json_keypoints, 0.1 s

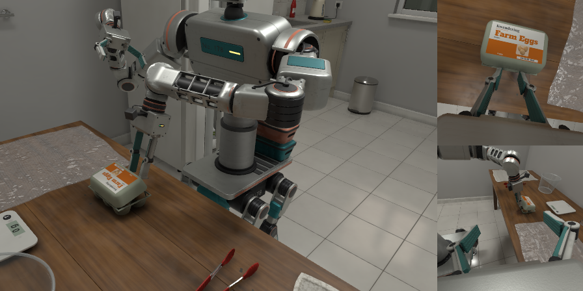R 446 -207 288, 30 86 -41, 94 -19 29, 144. L 641 130 75, 34 -1 -94, -1 -100 0, 40. Camera 1125 868 602, -66 -59 -45, -68 73 5
{"right": {"points": [409.4, -309.5, 337.5, 369.1, -190.8, 264.0, 522.7, -222.2, 311.9]}, "left": {"points": [600.1, 130.6, 188.2, 640.4, 99.9, 75.4, 640.9, 159.7, 75.2]}}

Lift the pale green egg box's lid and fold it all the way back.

{"right": {"points": [409.6, -309.6, 337.3, 369.2, -190.9, 263.8, 522.8, -222.2, 311.6]}, "left": {"points": [624.8, 129.8, 229.8, 662.1, 100.2, 115.9, 662.6, 158.5, 115.8]}}
